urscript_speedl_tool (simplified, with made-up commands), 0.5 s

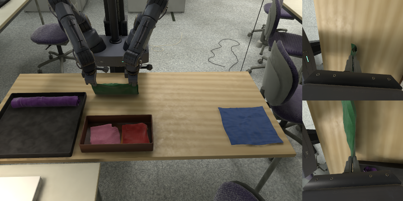R -308 817 1043, -1 94 33, 2 33 -94, 2. L -87 819 1047, -1 94 33, 1 33 -94, 2. Base. Camera 927, 1 67 74, 100 -1 0

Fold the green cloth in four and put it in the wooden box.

right: speedl(in_tool([-0.001, 0.097, 0.042, 0.15, 0.00, 0.00]), a=5)
right: rq_move(255)
left: speedl(in_tool([0.001, 0.095, 0.041, 0.15, 0.00, 0.00]), a=5)
left: rq_move(255)
set_base([0.000, 0.000, 0.000])
